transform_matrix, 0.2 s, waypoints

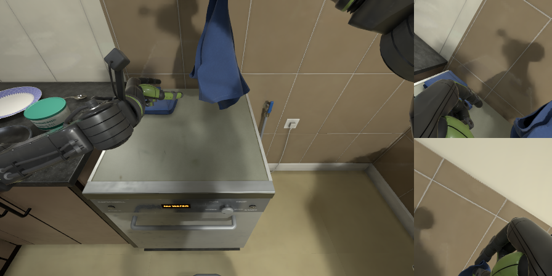R 679 -26 467, 62 1 -78, 77 -20 61, 0, tips 14 38 123, 17 52 124, 7 45 63, -10 43 56, -22 42 51. L 537 107 270, 66 -66 -35, -71 -71 1, 53, tips 15 -1 124, 15 -93 126, 6 -44 74, -10 -40 66, -21 -39 60. Base. Head 0 46. Camera 104 1 529, 69 0 -72, 0 -100 0
right matrix: 0.152 0.766 0.625 0.679 0.979 -0.202 0.008 -0.026 0.133 0.611 -0.781 0.467; gripper: 0.000; thumb: 0.014 0.038 0.123; index: 0.017 0.052 0.124; middle: 0.007 0.045 0.063; ring: -0.010 0.043 0.056; little: -0.022 0.042 0.051
left matrix: 0.248 -0.705 0.664 0.537 -0.240 -0.709 -0.663 0.107 0.938 0.005 -0.345 0.270; gripper: 0.053; thumb: 0.015 -0.001 0.124; index: 0.015 -0.093 0.126; middle: 0.006 -0.044 0.074; ring: -0.010 -0.040 0.066; little: -0.021 -0.039 0.060
base: 0.000 0.000 0.000
head: 0.000 0.801

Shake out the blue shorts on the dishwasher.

right matrix: 0.153 0.765 0.625 0.679 0.979 -0.202 0.008 -0.026 0.132 0.611 -0.781 0.468; thumb: 0.020 0.074 0.104; index: 0.024 0.020 0.104; ring: -0.010 0.042 0.056; little: -0.021 0.041 0.052
left thumb: 0.015 0.000 0.124; index: 0.015 -0.093 0.125; middle: 0.006 -0.044 0.075; ring: -0.010 -0.040 0.067
